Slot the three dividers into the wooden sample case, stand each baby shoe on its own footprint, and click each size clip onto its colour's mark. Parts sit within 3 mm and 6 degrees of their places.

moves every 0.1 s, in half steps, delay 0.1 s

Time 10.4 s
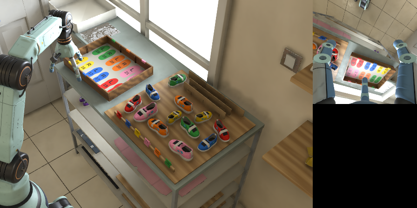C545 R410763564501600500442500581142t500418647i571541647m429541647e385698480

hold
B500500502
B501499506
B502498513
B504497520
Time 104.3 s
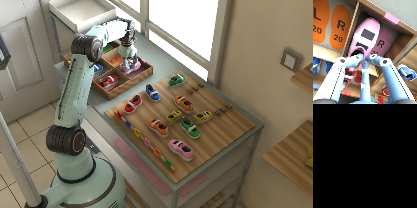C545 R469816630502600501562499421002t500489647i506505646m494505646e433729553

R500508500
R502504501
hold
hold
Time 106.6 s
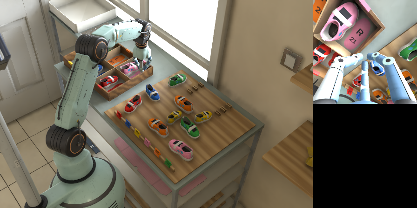C545 R490806613499600504587502450012t500486647i513507647m488507646e440721544

R606500420504446500500
R606500420504446500500
R605502422504446500500
R607500421504446500500
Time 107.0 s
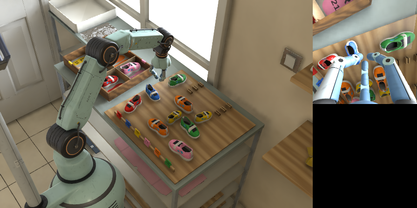C545 R510806598497600507598505483012t500486647i513507647m488507646e451720537

R603500421506446501500
R606500420507446499500
R598500427507450499500
R584502436505456498500
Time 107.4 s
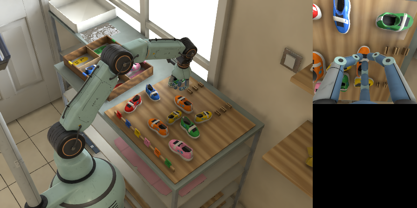C545 R536805578493599509596504529012t500486647i513507647m488507646e466724530

R563502453504468497500
R544500468504478497500
R527500482503486499500
R513500491
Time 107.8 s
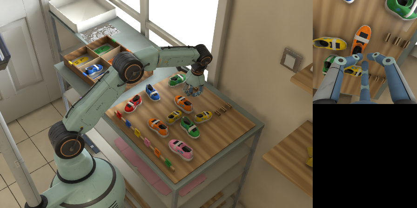C545 R548806569491599511587502549012t500486647i513507647m488507646e476730525

R504500495500498500500
hold
hold
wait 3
R495508502501498498500
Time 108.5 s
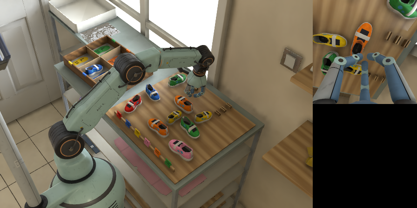C545 R549806568491599511586502551012t500486647i513507647m488507646e478731524

R492518503
R490530502
R492540503
R496544503
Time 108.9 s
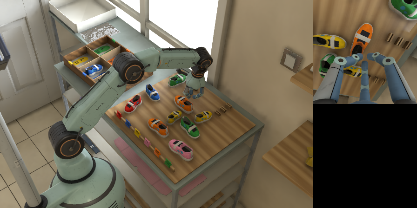C545 R548809568492599511586501552012t500486647i513507647m488507646e477730525

R497540501
R500528500
R501518498
R501510498
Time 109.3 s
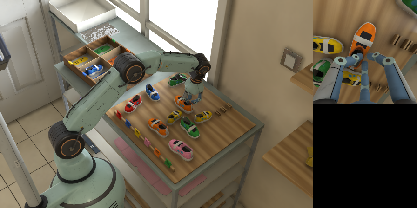C545 R548818569492599511585501552012t500486647i513507647m488507646e477732526

R500504500
hold
hold
Rt500506500i495497500m504498500
hold
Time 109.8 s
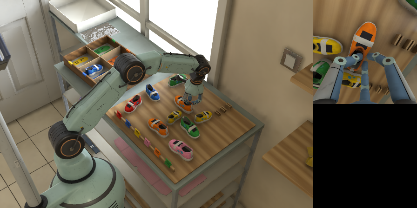C545 R548819569492599511586501552012t500486647i513507647m488507646e478732526

Rt500501500i495497500
Ri494497499m505496500
Ri494496499
Rm505496499
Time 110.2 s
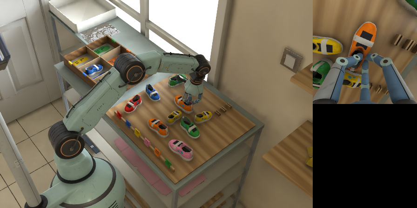C545 R548819569492599511586501552008t500487648i509505648m490507647e477732526

Rt500505498i496497497m504497497
Rt500509496i492495494m508495494
Rt500513494i487493491m512493491
Ri487492491m512492492
R500498500t500512494
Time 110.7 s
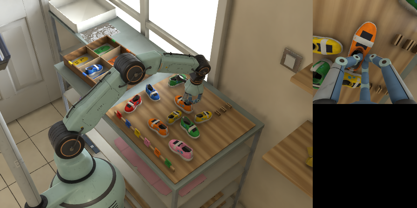C545 R548819569492599511586501552002t500488647i506504647m494504646e477732526

R500488500
R500474500
R500454500
R500440500
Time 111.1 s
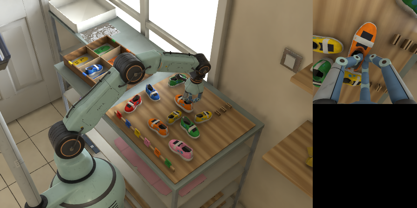C545 R548816569492599511585501552001t500488647i506504647m494504646e477731526

R500446500
R500464500
R500482500
hold
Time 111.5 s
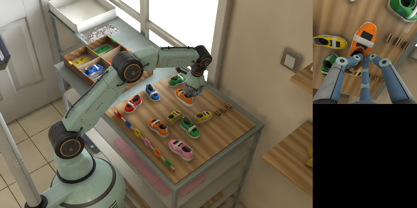C545 R548806568492599511586501552001t500488647i506504647m494504646e476729524

hold
hold
R488490510500504500500
R473480523500510500500
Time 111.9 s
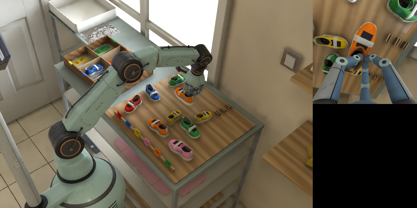C545 R547805569492599511586501551001t500488647i506504647m494504646e476729524

R454484540500518500500
R437496552500526500500
R422500564500532500500
R411498573500536500500
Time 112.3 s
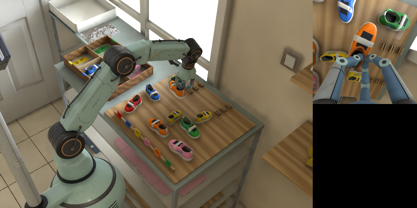C545 R536802578494599512593501537001t500488647i506504647m494504646e468724527

R407498577502538501500
R408500575502538501500
R408500575500538500500
R408498575500538500500
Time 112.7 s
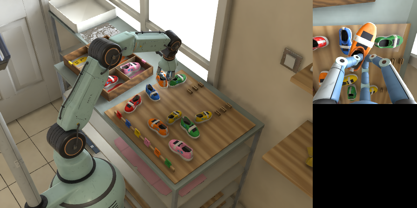C545 R516802595498599514600501510001t500488647i506504647m494504646e454718532

R407498577502538501500
R408500575502538501500
R407500577502538501500
R410500576502538501500
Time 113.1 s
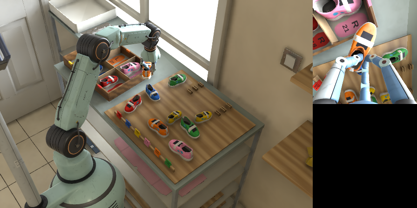C545 R496802612502599515598501481001t500488647i506504647m494504646e443716538

R410500576502538501500
R407500577502538501500
R407500577501538503500
R410500576501538503500
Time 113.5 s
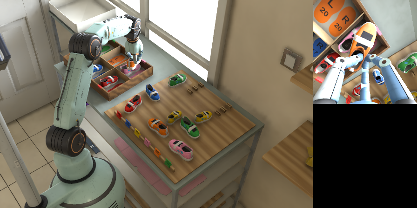C545 R476802629506599514588501453001t500488647i506504647m494504646e434719545

R410500576500538500500
R410500574500536500500
R418500567502534501500
R435502555502528501500
